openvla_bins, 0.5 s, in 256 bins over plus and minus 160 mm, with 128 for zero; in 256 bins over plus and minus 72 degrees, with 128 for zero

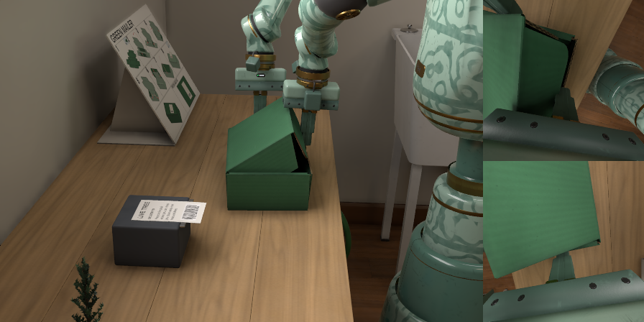R 41 -86 1519, -1 98 17, -100 -1 -1, 0. L 136 -47 1428, -6 92 39, 100 5 4, 0. Base. Camera 1391, 0 -92 -38

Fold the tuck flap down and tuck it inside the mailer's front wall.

128 128 128 128 128 128 0 125 114 122 128 130 129 0 128 128 128
